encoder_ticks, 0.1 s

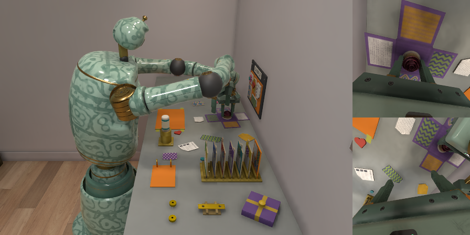R joints 122 21 -102 85 -106 103 -92, 564 -82 130, -1 1 -100, 85 53 0, 100. L joints 101 0 -91 43 121 -103 -23, 655 32 20, 0 -2 -100, -99 15 0, 40. Torso joints 195. Base. Camera 72 -1186 713, 21 86 -47, 97 -24 -1
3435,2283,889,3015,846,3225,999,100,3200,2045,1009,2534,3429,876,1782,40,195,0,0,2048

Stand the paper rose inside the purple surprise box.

3435,2283,889,3014,846,3225,998,100,3195,2041,1010,2524,3423,881,1775,36,195,0,0,2048
